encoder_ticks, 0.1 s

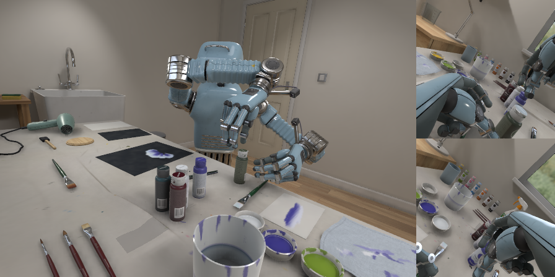R joints 131 30 -79 83 66 -115 107, 650 24 139, -2 -6 -100, 79 -62 3, 43, tips 16 59 128, 26 119 127, 7 119 127, -9 63 71, -21 61 63. L joints 39 55 -3 111 91 -43 47, 627 98 58, -20 -92 -34, -98 21 0, 54, tips 16 -54 128, 26 -124 127, 7 -124 127, -9 -63 72, -21 -60 63. Torso joints 134. Camera 1194 -71 293, -96 3 -27, 1 100 7
3536,2385,1153,2990,2794,735,3267,43,16,59,128,26,119,127,7,119,127,-9,63,71,-21,61,63,2487,2669,2019,3315,3080,1557,2585,54,16,-54,128,26,-124,127,7,-124,127,-9,-63,72,-21,-60,63,134

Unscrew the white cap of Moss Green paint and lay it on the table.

3635,2296,1008,2864,2957,735,3408,44,16,59,128,26,119,127,7,119,127,-9,63,72,-20,61,63,2498,2653,1987,3333,3032,1571,2622,54,16,-54,128,26,-124,127,7,-124,127,-10,-63,72,-20,-60,62,134
